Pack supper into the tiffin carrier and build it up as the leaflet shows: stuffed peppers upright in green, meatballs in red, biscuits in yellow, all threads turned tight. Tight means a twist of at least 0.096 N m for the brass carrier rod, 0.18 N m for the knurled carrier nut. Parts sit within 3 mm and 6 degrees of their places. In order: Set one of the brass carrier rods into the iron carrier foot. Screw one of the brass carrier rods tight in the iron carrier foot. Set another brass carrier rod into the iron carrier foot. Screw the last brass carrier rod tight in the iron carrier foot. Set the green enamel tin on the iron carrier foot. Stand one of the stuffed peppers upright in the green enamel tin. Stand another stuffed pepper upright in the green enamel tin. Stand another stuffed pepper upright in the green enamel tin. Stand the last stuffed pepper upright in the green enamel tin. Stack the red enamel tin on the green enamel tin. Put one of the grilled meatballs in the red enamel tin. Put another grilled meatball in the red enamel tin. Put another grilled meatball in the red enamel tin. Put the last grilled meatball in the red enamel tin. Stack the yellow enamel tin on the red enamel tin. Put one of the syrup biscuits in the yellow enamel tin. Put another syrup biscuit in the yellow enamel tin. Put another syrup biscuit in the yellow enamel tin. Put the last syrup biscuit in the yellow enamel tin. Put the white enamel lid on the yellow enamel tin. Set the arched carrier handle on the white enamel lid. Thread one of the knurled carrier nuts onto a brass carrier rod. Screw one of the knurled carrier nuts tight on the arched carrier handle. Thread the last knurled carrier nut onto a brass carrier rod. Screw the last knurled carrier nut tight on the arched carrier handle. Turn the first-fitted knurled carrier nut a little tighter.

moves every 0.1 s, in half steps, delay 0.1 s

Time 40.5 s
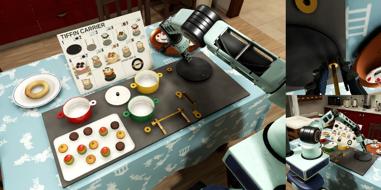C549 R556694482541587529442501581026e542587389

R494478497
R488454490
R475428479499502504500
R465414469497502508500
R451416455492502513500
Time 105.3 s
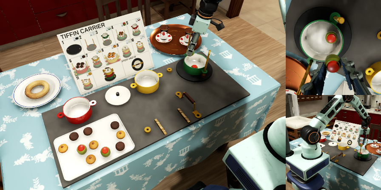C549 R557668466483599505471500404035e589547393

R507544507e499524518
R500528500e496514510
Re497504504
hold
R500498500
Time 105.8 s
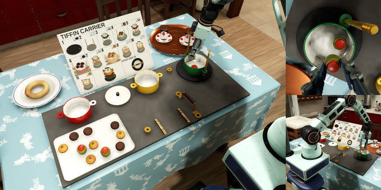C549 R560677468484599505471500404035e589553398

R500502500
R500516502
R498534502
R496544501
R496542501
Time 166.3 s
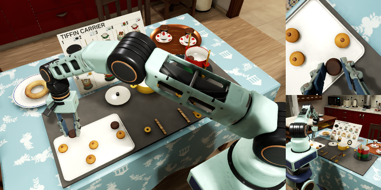C549 R427688365500597478400500500036e495579345

R542410530500488500500
R563428546500484500500e535434508
R585454561500478498500e539444519
R597474570498474498500e543456532
R603486575498474498500
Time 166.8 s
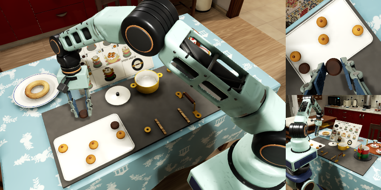C549 R441669374502598479401499488036e505560347

R608488580500472498500
R608490578500472498500
R606490577500472498500
R604490577500472498500
R608490578500472498500
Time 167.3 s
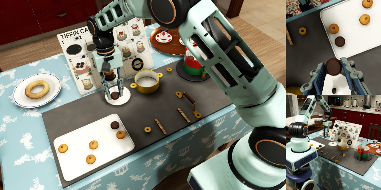C549 R473666397508598480408499460036e518551356

R606490577500472498500
R604490577500472498500
R604488577500474498500
R606488577500474498500
R606490577500472498500
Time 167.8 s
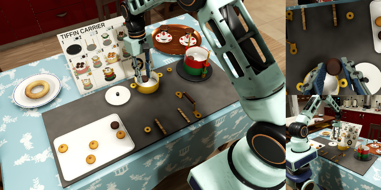C549 R503663418513598482422499437036e531547366

R604490577500472498500
R604490577502472498500
R606490577502472498500
R606490577500472498500
R604490577500474500500
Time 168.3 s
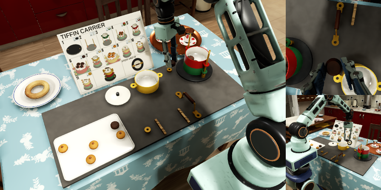C549 R533660438518598487441500419036e544548374

R606490577502474500500
R607490575502472498500
R597490572500472498500
R590496568500476498500
R574518555502482498500
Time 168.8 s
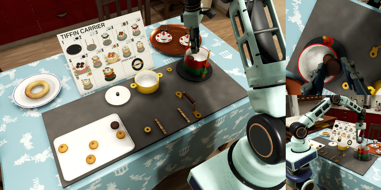C549 R559657457520598491462499407036e558554383

R548538537502488500500
R523548518502492500500
R509548508
R500530500
hold
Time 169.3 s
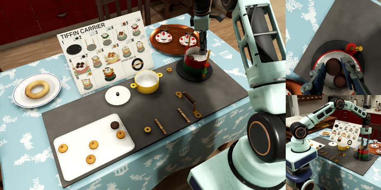C549 R571668465521598493472499404036e564562390

R498500500
hold
R500502500
R502516500
R502532500
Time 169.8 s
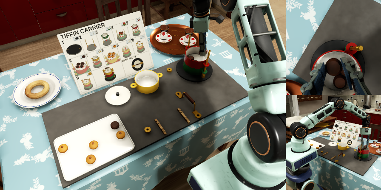C549 R571668465521598494472500404036e564563390

R502544500
R502546498
R504540499
R504530499
R502516500
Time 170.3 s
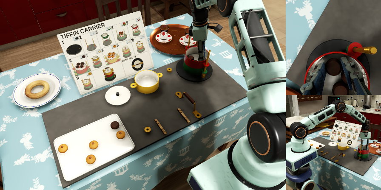C549 R572679465521598494472500404036e564568392

R502506500500500500505
hold
R500500500
hold
hold
hold
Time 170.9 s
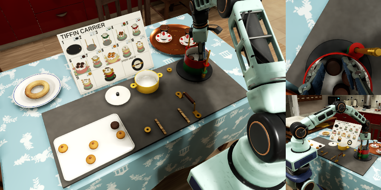C549 R572681465521598494472500404041e564569393

R498478500
R496454499
R494432499
R490424496500502500508
R478428484502504502500
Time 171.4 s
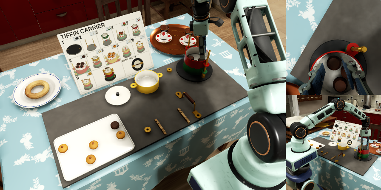C549 R571672465521598494472500404041e564564391

R463444469502508502500
R438466447503514505500
R419490429505518509500e466442449
R409502419507520509500
R405504414507522509500
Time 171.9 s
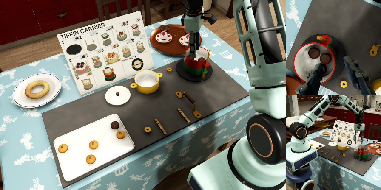C549 R558660454516599496463503407049e559549380

R404506412506522511500
R404506412506522511500
R403506414506522511500
R402506412506522511500
R404506412506522511500
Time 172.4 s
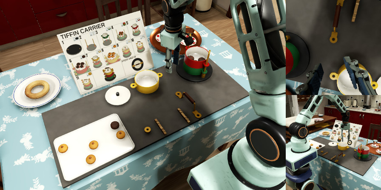C549 R528662429506600502442505419049e549537365

R405506414506522511500
R403506414506522511500
R404506412506522511500
R404506412508522512500
R403506414508522512500
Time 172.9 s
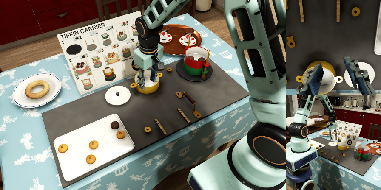C549 R501663405498600510426505433049e540531350

R402506412506522511500
R405510414507520509500
R414526422507518509500
R425546432505516509500
R447570454503512507500
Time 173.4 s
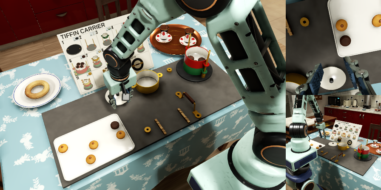C549 R475668383491598518414502449049e526531334

R466586472503508505500
R484578487
R495558495
R500528500500500502500
R502508500
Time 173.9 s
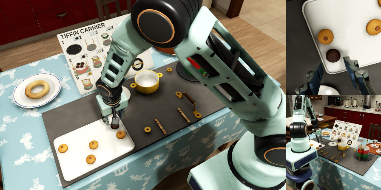C549 R469687377490597520411501454049e511543332

hold
hold
R500500500
hold
R498510500
R498526502
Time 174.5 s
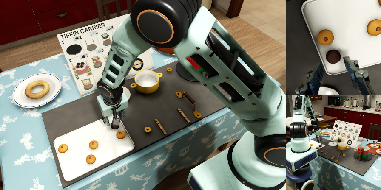C549 R469687377490597520411500454049e511544333

R496538501
R498542502
R498530502
R498514500
hold
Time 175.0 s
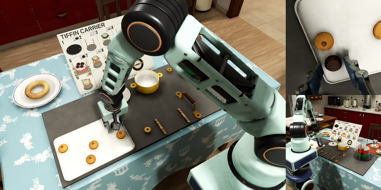C549 R468696378490597520411501454049e507550335

R500502498500500502484
hold
hold
hold
hold
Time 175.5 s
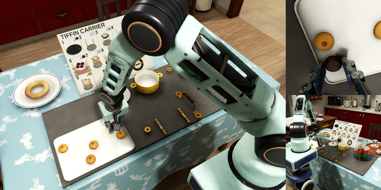C549 R468696378490597520411500454037e507550335

hold
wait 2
R498482500
R500456500
R505426505
R514408513500502500500
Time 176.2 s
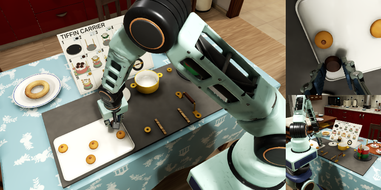C549 R468693378489597520411500454036e509547334

R531410532498508498500
R548424549498512498500
R567448569500516500500
R581468581500518500500
R586480586500520500500
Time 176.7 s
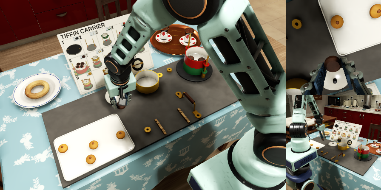C549 R476671386491597521408500460036e524533334

R588486588500520500500
R586488586500520498500
R588486588500520498500
R588486588500520500500
R590486589500520500500
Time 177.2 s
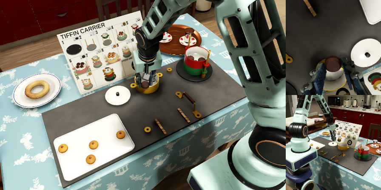C549 R501666409495597522403500478036e535531345

R586488588502520498500
R586488588502520498500
R586488586500520500500
R588486586500520500500
R588486586502520498500
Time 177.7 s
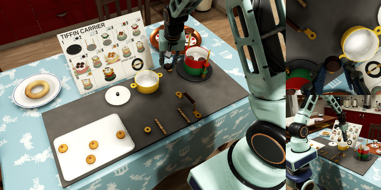C549 R529662436499598522400500499036e545533358

R586486586502520498500
R586488588500520500500
R588488588502520500500
R583490583502518500500e520538548
R574496574502516500500
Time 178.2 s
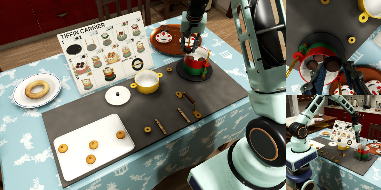C549 R553658459504598522402500518036e553541371

R557518557502512498500
R540538539502508498500
R519548520
R505546507502502500500
R500528502
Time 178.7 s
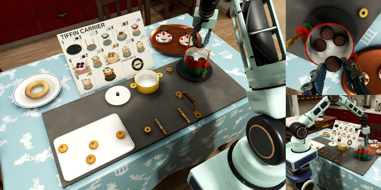C549 R567665473506598521404500528036e557552382

hold
hold
hold
R500516500
R498534502
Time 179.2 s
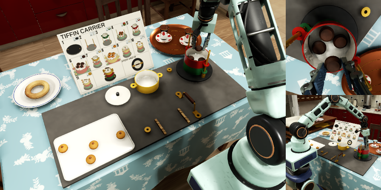C549 R567668473506597522404500528036e557553383

R497544504
R499544504
R502538502
R502530502
R500516502
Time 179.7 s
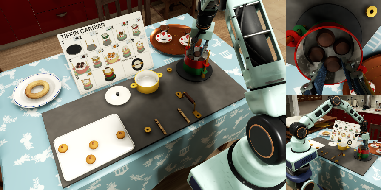C549 R567678473506597522404500528036e557559387

R500506502500500500505
hold
hold
hold
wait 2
R498478498
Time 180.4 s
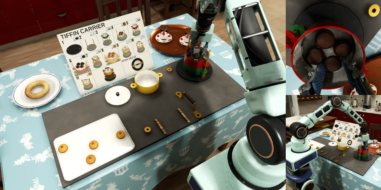C549 R567681474506597522404500528041e557561387

R499454496
R497432493
R493422493498496500540
R476426484496482497540
R458440472495464495540
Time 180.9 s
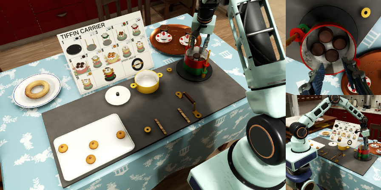C549 R566667473506597522404500527042e557553382

R432464460493444495540
R411484452491428494540
R400496444489420492540
R397498441489416492540
R398498444489416492532
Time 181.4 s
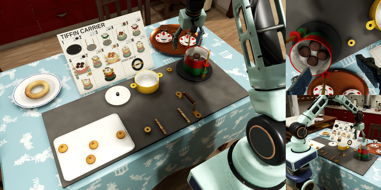C549 R546658462500599517404505471106e555544375

R398498444489416492500
R396500443489416494500
R397504441489416494500
R406520447489422492500
R417538453491432494500
